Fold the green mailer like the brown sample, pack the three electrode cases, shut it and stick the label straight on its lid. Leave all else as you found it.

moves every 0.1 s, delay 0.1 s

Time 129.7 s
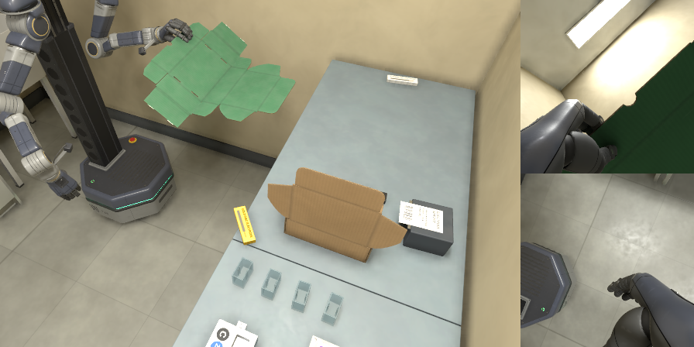C549 R314763473448560560559577475096t515488623i521606624m504607626r488607622l472604602e275699505 L428678579587522455492595531000t515459623i522446626m503448625r487451621l472450609e315717635

Le512506519
Le511505516
hold
Le506502509
hold
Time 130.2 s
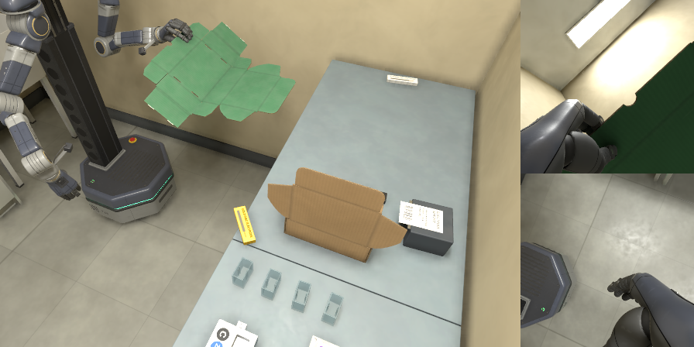C549 R314763473448560560559577475096t515488623i521606624m504607626r488607622l472604602e275699505 L429678579587522455492595531000t515459623i522446626m503448625r487451621l472450609e320720646

hold
Ll500502499
B502500500
B508500500
B515500500
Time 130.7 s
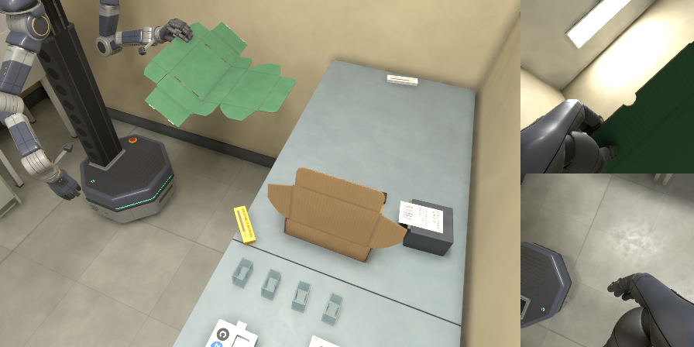C549 R315763473448560560559576474096t515488623i521606624m504607626r488607622l472604602e275699505 L429678579587522455492595531000t515459623i522446626m503448625r487451621l472450609e322720648

B522501500
B529501500
B535501500
B541501501
B546502501
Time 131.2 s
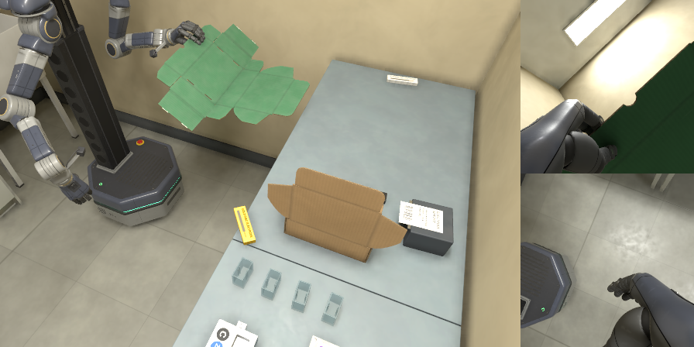C549 R329763467448560560559576474096t515488623i521606624m504607626r488607622l472604602e288699500 L443678573587522455492595531000t515459623i522446626m503448625r487451621l472450609e334720643

B551502500
B555502500
B558502500
B560502500
B562502500
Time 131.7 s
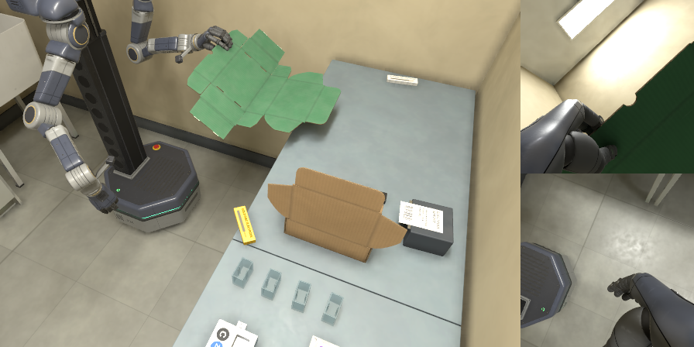C549 R357763456448560560559577475096t515488623i521606624m504607626r488607622l472604602e315699489 L471678562587522455492595531000t515459623i522446626m503448625r487451621l472450609e361720632

R499499501 B563502501
B563502501
B563502500
B562502500
L499498502 B559502501
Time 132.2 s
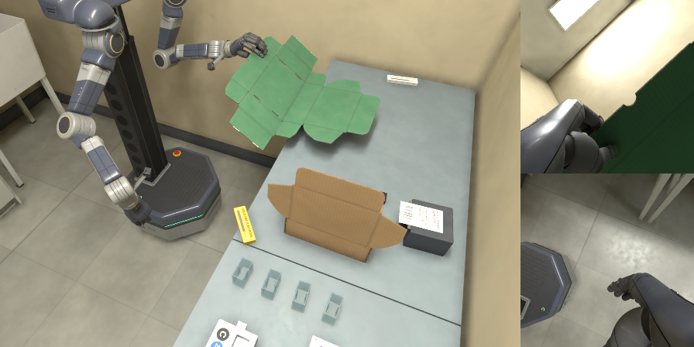C549 R390763443448560560559577475096t515488623i521606624m504607626r488607622l472604602e348699476 L504678549587522456492595531000t515459623i522446626m503448625r487451621l472450609e394720619

B555501501
B551501500
Li497529483m501508496r502507497l501502500 B547501500
B542502500
B536501500
